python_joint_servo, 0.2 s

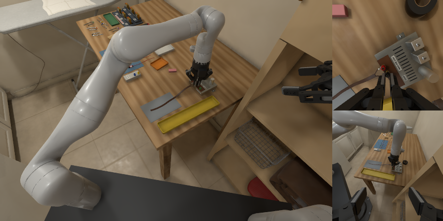R joints 21 -24 37 117 -36 64 81, 369 -267 362, 50 60 -62, 79 -61 5, 85. L joints 24 65 -39 35 35 86 122, 628 -45 58, 0 0 -100, 21 -98 0, 9. Camera 14 12 674, 56 9 -83, 16 -99 0
right.servo_j([0.362, -0.417, 0.642, 2.042, -0.636, 1.108, 1.420])
right.gripper.move(0.085)
left.servo_j([0.415, 1.140, -0.683, 0.619, 0.611, 1.499, 2.136])
left.gripper.move(0.009)

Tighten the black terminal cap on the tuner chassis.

left.servo_j([0.411, 1.146, -0.707, 0.617, 0.637, 1.507, 2.352])
left.gripper.move(0.000)
